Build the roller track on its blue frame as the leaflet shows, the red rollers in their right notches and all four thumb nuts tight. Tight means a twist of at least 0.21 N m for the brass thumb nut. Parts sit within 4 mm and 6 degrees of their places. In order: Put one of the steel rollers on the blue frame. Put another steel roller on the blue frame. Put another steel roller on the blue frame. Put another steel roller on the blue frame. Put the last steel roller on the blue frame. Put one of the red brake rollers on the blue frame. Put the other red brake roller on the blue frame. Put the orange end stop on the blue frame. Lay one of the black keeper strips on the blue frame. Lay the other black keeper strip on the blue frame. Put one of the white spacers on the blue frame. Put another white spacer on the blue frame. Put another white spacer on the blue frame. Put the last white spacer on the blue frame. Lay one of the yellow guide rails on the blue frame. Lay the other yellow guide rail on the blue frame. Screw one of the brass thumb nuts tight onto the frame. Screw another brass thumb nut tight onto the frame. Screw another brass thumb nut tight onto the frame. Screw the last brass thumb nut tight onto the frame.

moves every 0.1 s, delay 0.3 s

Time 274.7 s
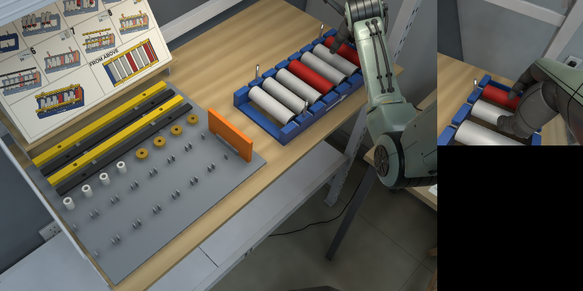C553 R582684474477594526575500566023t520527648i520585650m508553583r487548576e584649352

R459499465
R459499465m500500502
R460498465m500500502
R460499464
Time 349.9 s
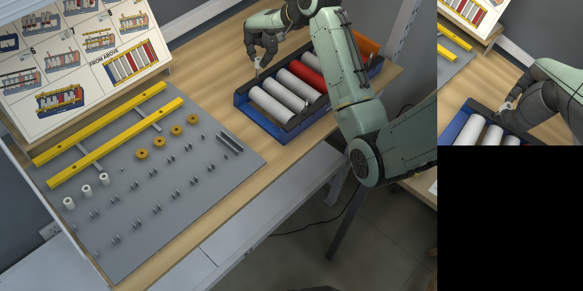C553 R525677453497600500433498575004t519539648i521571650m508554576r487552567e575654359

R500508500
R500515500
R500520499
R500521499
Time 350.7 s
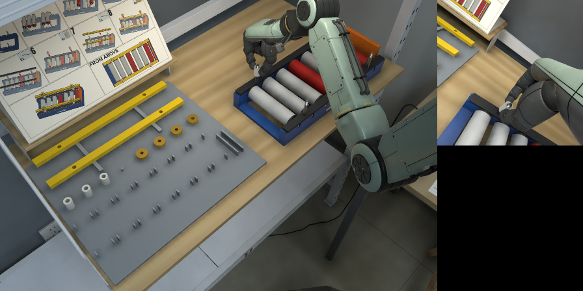C553 R525685453496600500433497575004t520539648i521571650m508554576r487552567e576655356

hold
hold
Rt502505499i501495499
R500499500t500499500i500499500
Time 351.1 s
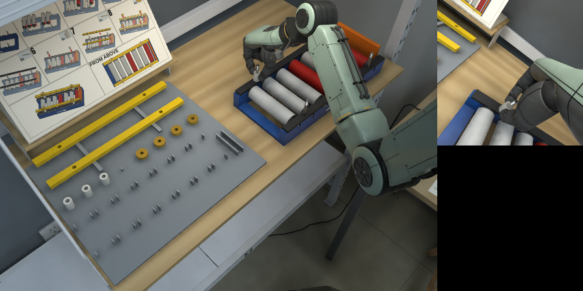C553 R525688453496600500433497575004t520539648i521571650m508554576r487552567e577656355

Ri500501500
R500498500t500499500
Rt500499500i500501500
R500496500
R500488500t500495500i499505499m500500501r500500501
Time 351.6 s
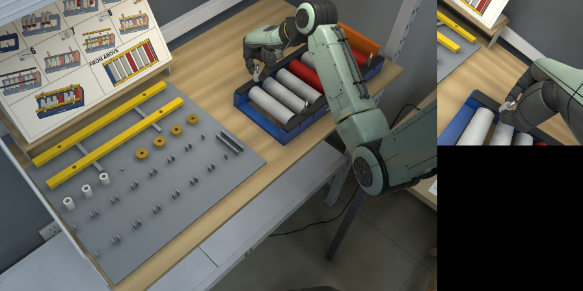C553 R525688453496600500433497575007t520538649i521573651m508554576r487552567e577656355

R500479500t500493500i499508499m500499506r500498505
R498469498500499500500t500495500m500499505r500499506
R494465495500498499500t500498500i499503500m500499509r500499506
R481477485500497499500r500499506
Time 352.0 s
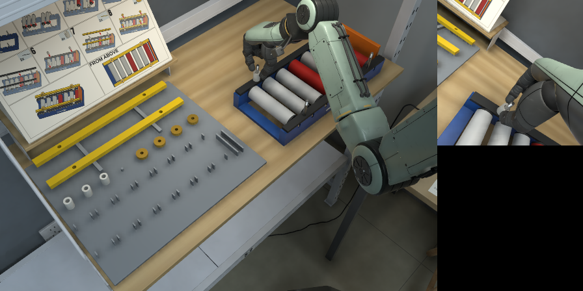C553 R525684453496600501433497575011t519535649i521576650m508554577r487552568e577655356

R468493475500496499500m500500506r500498505
R460504469499496499500i500499500r500498504
R459508468499496500500
R460509468500496500500m500500501
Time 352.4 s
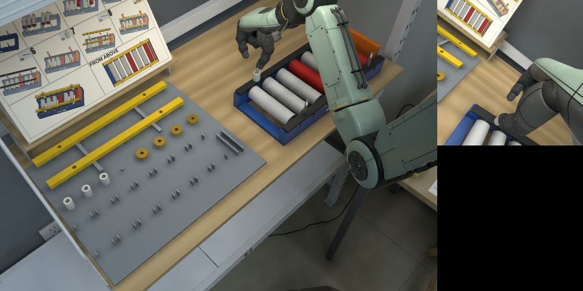C553 R519673448497600501431497572017t519531649i520581650m508552587r487550577e574654358

R461509468500496500500
R460510468500496500500
R460510468500495500500
R460509468500495500500
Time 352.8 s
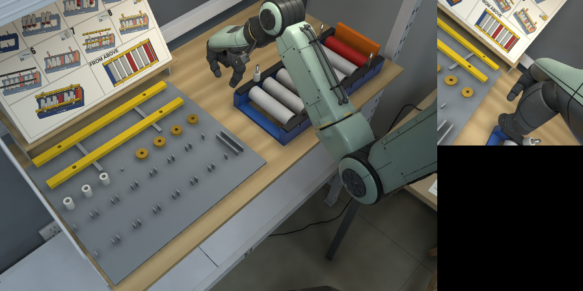C553 R502676434498600501427498568016t519531649i520581650m508552589r487548579e570656352

R460509469500496501500
R460509469499496501500
R461509468499496500500
R460509468500496500500
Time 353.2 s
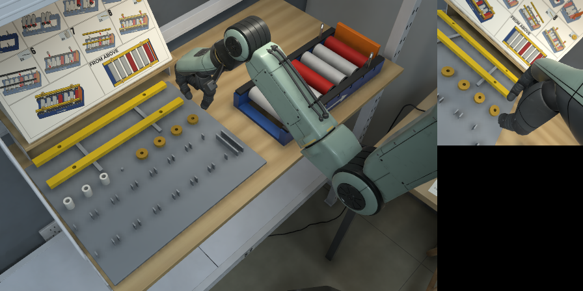C553 R484681420499600501422499563016t519531649i520581650m508552589r487548579e567656347

R460509469500496500500
R460509468500496500500
R460509468500496501500
R461510468500496501500
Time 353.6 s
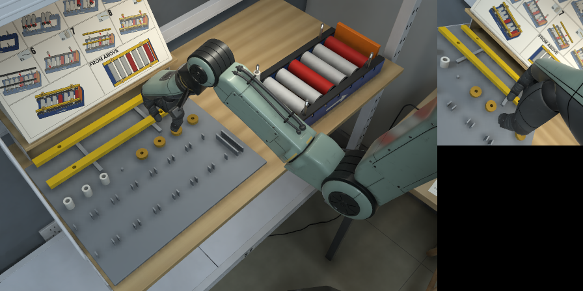C553 R466685406500600500419500558016t519531649i520581650m508552589r487548579e561655345

R461509469500496500500
R463508471500496500500
R466507473500496501500
R472506477500497501500
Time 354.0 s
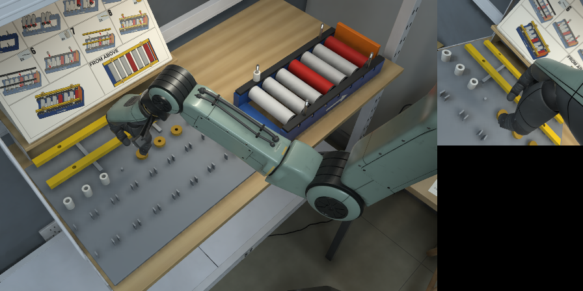C553 R449689392500600500415500553016t519531649i520581650m508552589r487548579e553653343

R479504483500498501500
R489502492
R497501498499499500500
hold
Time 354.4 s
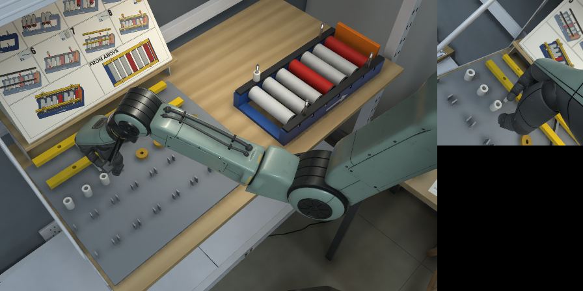C553 R435692380501600501413500549016t519531649i520581650m508552589r487548579e544650341

hold
hold
hold
R500505501
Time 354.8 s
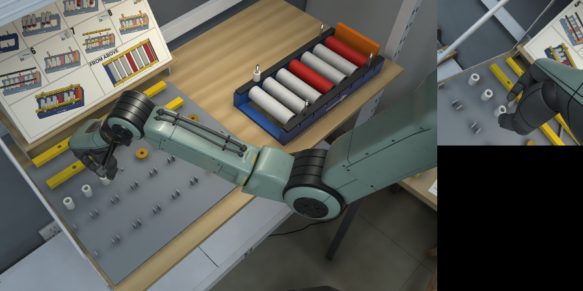C553 R433693379501600500412501548016t519531649i520581650m508552589r487548579e541649341

R500511501500501501500
R500514502
R500514502
R500512502
R500510501
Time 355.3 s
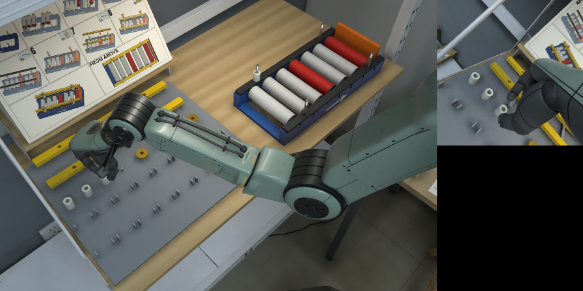C553 R433695379500600500412500548016t519531649i520581650m508552589r487548579e542649341

R500505500
hold
R500500500
hold
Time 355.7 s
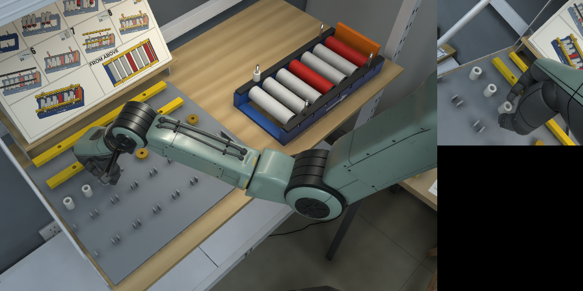C553 R432701380500600500413500549016t519531649i520581650m508552589r487548579e542649341

Rt500502500i500498500
Rt500505500i501495500
Ri501495500
Rt500504500i501495500
Rt500504500i500495500
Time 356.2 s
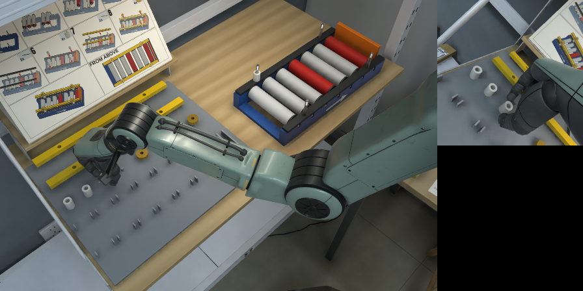C553 R432701380500600500413500549015t519532649i520580650m508552589r487548579e542649341

Rt500504500i500495500
Rt500504500i500495500
Rt500501499i500498499
Rt500504498i501494498m500500499r500500499
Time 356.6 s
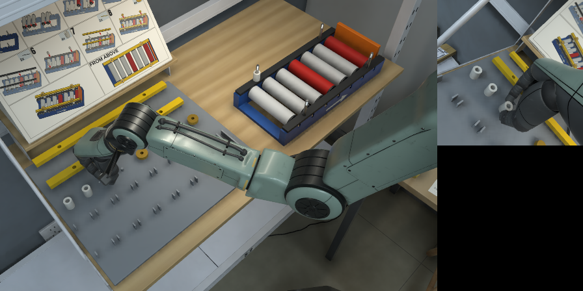C553 R432701380500600500413500549006t520538649i521573650m508552589r487548579e542649341

Rt501509497i502491497m500500496r500500496
R500498500t501510497i502491497
R501489500m500500496r500500496
R503479501t501509498i501491497m500500496r500500497
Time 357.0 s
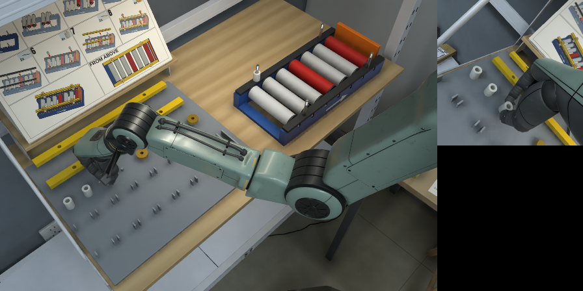C553 R432701380500600500413500549004t519539648i521571650m508552589r487548579e542649341

R513475504m500500496r500500497
R525476508500501500500m500500496r500501497
R538482512
R547488516500501500500m500500496r500501497
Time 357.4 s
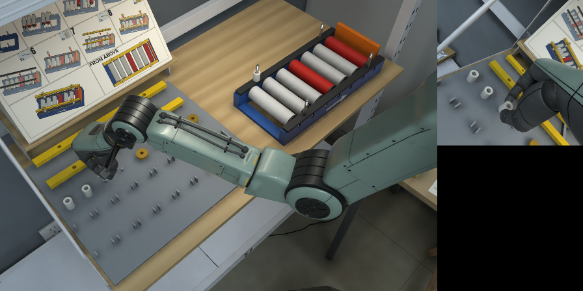C553 R433695380499600500413499549003t520539648i522571650m508552583r487548574e542649341

R550492517500502499500
R551493517m500501497r500501497
R550493517500501499500
R550492517499501499500
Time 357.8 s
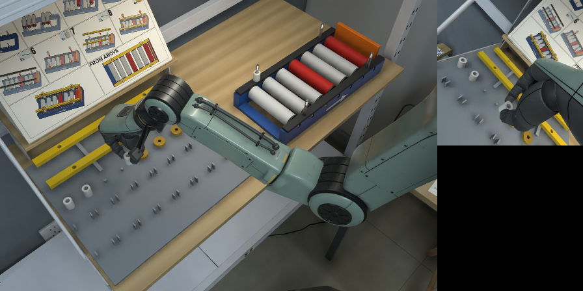C553 R451688386498600501414498550003t520539648i522571650m508552578r487549570e553654340

R551492517499502499500m500501499r500502499
R551492517
R551493517500501499500
R550493517500501499500
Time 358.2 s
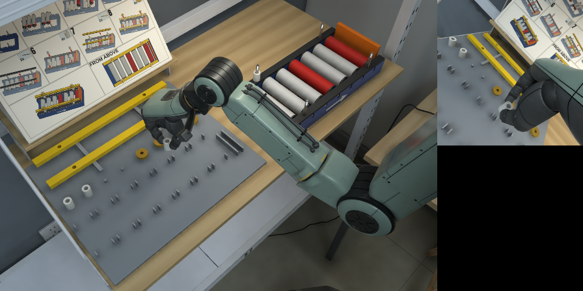C553 R473684394498600500415499552004t520539648i522571650m508553576r487550568e567658338

R550492517500502499500
R550492517
R551492517500501499500
R551493517500501499500
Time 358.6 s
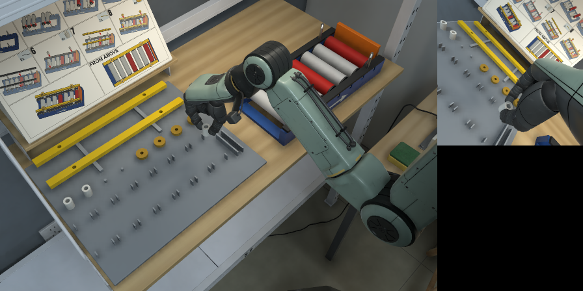C553 R495680401498600500416498554004t520539648i522571650m508554576r487552567e578660334

R550493517500502499500
R551492517
R551492518
R550493518500501499500
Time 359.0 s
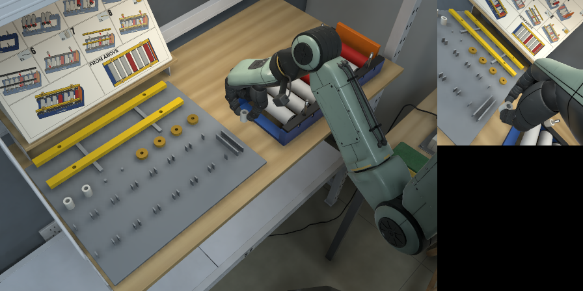C553 R517677409498600500417498556004t520539648i522571650m508554576r487552567e583660330

R548495517500502499500
R544497515
R536500512499501498500
R526503509
